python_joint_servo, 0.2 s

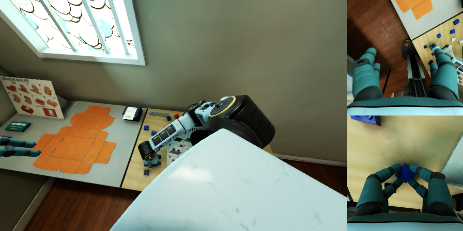R joints 30 36 -83 96 -143 68 25, 315 -128 802, 0 0 -100, -74 -67 0, 16, tips 19 -16 131, 19 16 131, -19 14 131, -19 -13 131. L joints 111 42 -93 101 -73 98 -31, 458 153 1266, 0 0 -100, 0 -100 0, 112, tips 19 66 131, 19 -66 131, -19 -66 131, -19 66 131. Torso joints 872. Base. Head -52 54. Camera 99 -58 1563, 36 -46 -81, -79 -62 0
right.servo_j([0.523, 0.630, -1.447, 1.675, -2.499, 1.192, 0.439])
right.gripper.move(0.016)
right.move_thumb(0.019, -0.016, 0.131)
right.move_index(0.019, 0.016, 0.131)
right.move_middle(-0.019, 0.014, 0.131)
right.move_ring(-0.019, -0.013, 0.131)
left.servo_j([1.939, 0.730, -1.630, 1.754, -1.266, 1.703, -0.534])
left.gripper.move(0.112)
left.move_thumb(0.019, 0.066, 0.131)
left.move_index(0.019, -0.066, 0.131)
left.move_middle(-0.019, -0.066, 0.131)
left.move_ring(-0.019, 0.066, 0.131)
torso.move(0.872)
base.move(0.000, 0.000, 0.000)
head.move(-0.906, 0.942)

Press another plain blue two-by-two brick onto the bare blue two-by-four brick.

right.servo_j([0.523, 0.630, -1.447, 1.676, -2.499, 1.192, 0.440])
right.gripper.move(0.009)
right.move_thumb(0.019, -0.012, 0.131)
right.move_index(0.019, 0.013, 0.131)
right.move_middle(-0.019, 0.011, 0.131)
right.move_ring(-0.019, -0.009, 0.131)
head.move(-0.904, 0.941)
